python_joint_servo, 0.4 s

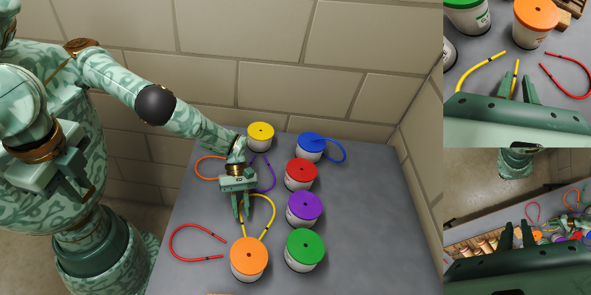R joints 133 38 -92 115 -89 111 -143, 344 -115 398, 0 9 -100, -10 99 9, 18. L joints 101 -24 141 84 96 81 -160, 569 151 43, 35 -59 -73, -86 -52 0, 23. Torso joints 366. Camera 677 -288 805, -25 64 -73, 93 37 0
right.servo_j([2.326, 0.658, -1.602, 2.005, -1.551, 1.940, -2.499])
right.gripper.move(0.018)
left.servo_j([1.770, -0.411, 2.465, 1.468, 1.681, 1.405, -2.789])
left.gripper.move(0.023)
torso.move(0.366)

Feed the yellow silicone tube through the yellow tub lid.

left.servo_j([1.753, -0.403, 2.462, 1.456, 1.690, 1.401, -2.791])
